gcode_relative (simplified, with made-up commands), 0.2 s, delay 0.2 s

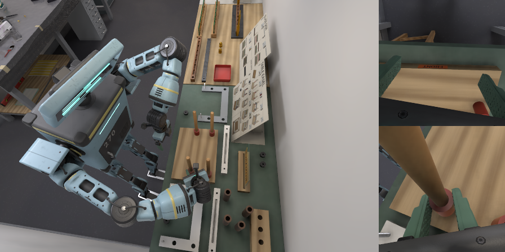R 493 -32 89, -49 55 -68, 74 67 0, 30. L 311 80 132, 0 0 -100, -1 100 0, 110. Base. Camera 684 -325 1084, -25 47 -85, 94 33 -9

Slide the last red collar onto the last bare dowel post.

T1 G91 G1 X-0.1 Y0.1 Z-3.7 A0.0 B0.0 C0.0 S0.0
